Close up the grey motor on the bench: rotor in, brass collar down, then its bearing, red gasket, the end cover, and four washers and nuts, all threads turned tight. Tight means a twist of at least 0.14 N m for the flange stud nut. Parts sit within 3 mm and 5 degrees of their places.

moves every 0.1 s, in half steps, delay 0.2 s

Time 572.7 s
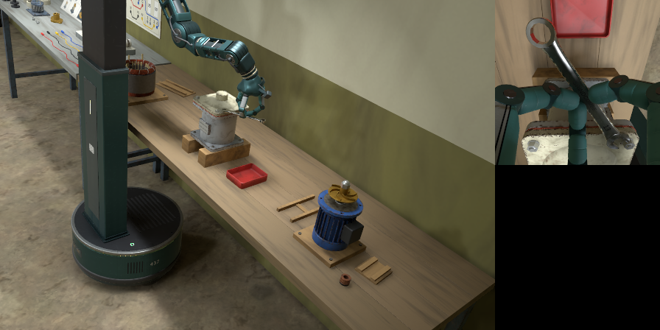C531 R523688658497600497401497485007t500493637i518511637m494504637e459633703

hold
R498500501498500501500
R496500501496502501500
R493500500
R490498500494502499500
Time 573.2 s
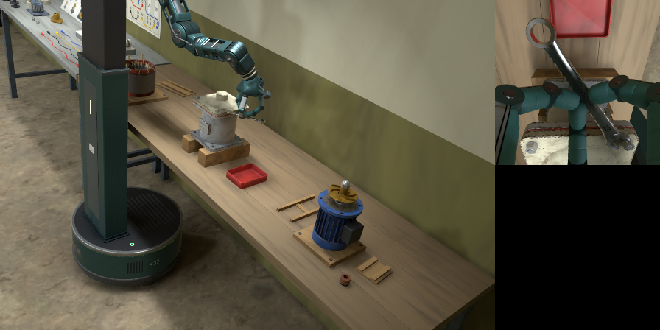C531 R523689658497600497401497485007t500493637i518511637m494504637e459634703

R490498500
R490500500
R490500500
R493500500
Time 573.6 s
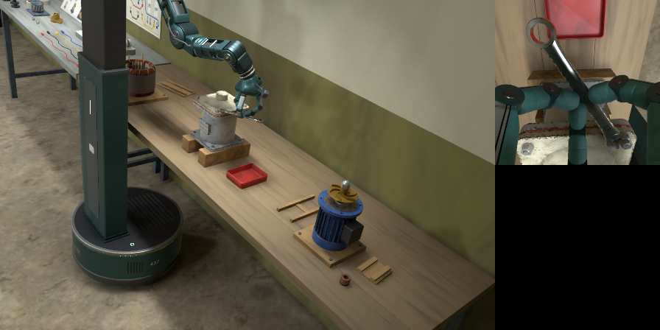C531 R521688658497600493401496487007t500493637i518511637m494504637e457636705

R496500501
R496500501
hold
R498498501
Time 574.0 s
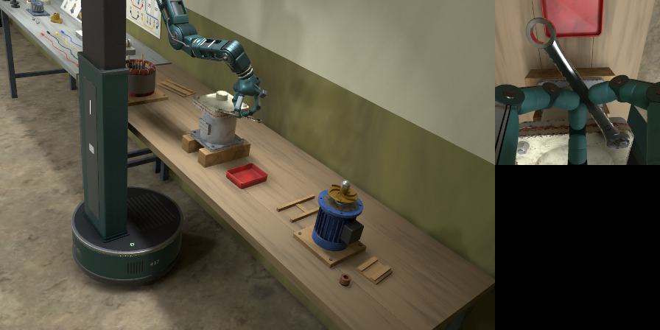C531 R519689658497600493401496487007t500493637i518511637m494504637e456637705

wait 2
R498500501
R496500501503502500500
R493500500506502501500
R494500499506502498500
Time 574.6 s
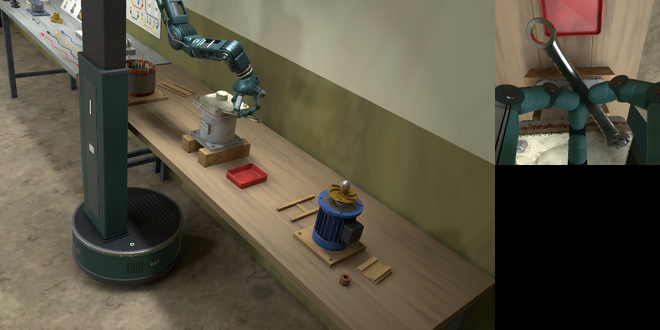C531 R519689658497600494401496487007t500493637i518511637m494504637e456637705

R495500496504506499500
R494500492503512500500
R493500485500520500500
R493500480500528500500
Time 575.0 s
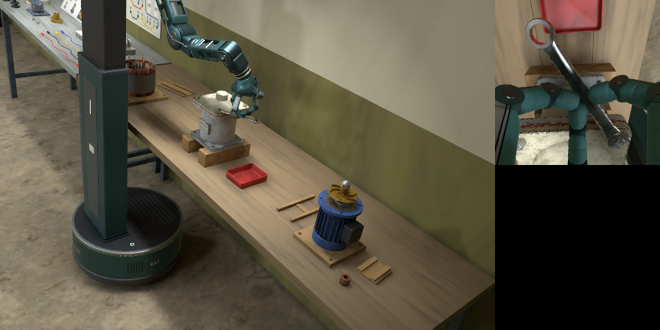C531 R517689658497600497401497489007t500493637i518511637m494504637e455637704

R490500477500532500500
R487498477500534500500
R486498478497536500500
R486500478497536500500
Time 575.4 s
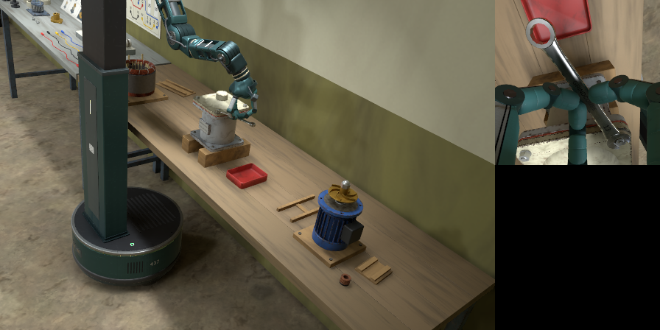C531 R516689653497600499401497511007t500493637i518511637m494504637e455637704

R484500479500534500500
R483498481500534500500
R481500482498534501500
R479500483498534501500
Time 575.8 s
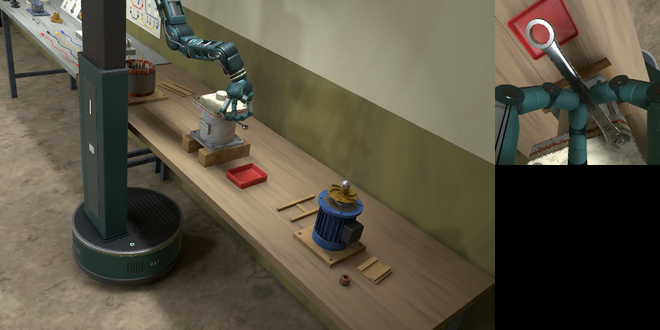C531 R513689649497600499406497534007t500493637i518511637m494504637e454637704

R479500486500532500500
R481500489500528500500
R487498493500520500500
R491498495500512500500
